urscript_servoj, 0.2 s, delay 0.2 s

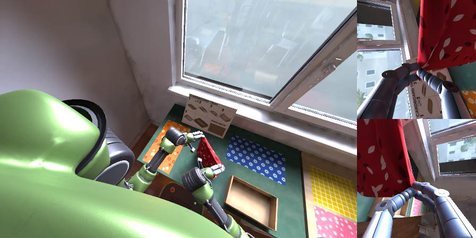R joints -65 -18 129 -31 -113 97, 327 -105 325, 71 -60 -37, 23 -30 93, 0, tips 0 -9 145, 12 0 146, -12 1 146. L joints -13 -19 129 10 -84 -29, 461 52 324, 70 -61 -37, -24 29 -93, 0, tips 0 9 143, 12 -3 146, -12 -1 145. Torso joints 775. Base. Camera 95 32 1010, 50 25 -83, 45 -89 0
servoj([-1.1413, -0.3194, 2.2453, -0.5329, -1.9644, 1.6933]) # right
rq_move(255) # right
set_thumb([0.000, -0.009, 0.145]) # right
set_index([0.012, 0.000, 0.146]) # right
set_middle([-0.012, 0.001, 0.146]) # right
servoj([-0.2248, -0.3377, 2.2580, 0.1827, -1.4583, -0.5051]) # left
rq_move(255) # left
set_thumb([0.000, 0.009, 0.143]) # left
set_index([0.012, -0.003, 0.146]) # left
set_middle([-0.012, -0.001, 0.145]) # left
set_torso([0.775])
set_base([0.000, 0.000, 0.0000])

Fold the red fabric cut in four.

servoj([-1.2398, -0.3054, 2.1756, -0.3666, -1.9412, 1.8723]) # right
set_thumb([0.000, 0.020, 0.126]) # right
set_index([0.012, -0.023, 0.133]) # right
set_middle([-0.012, -0.021, 0.133]) # right
servoj([-0.1706, -0.4143, 2.2532, 0.1330, -1.5167, -0.5648]) # left
set_thumb([0.000, -0.017, 0.128]) # left
set_index([0.012, 0.020, 0.133]) # left
set_middle([-0.012, 0.019, 0.133]) # left
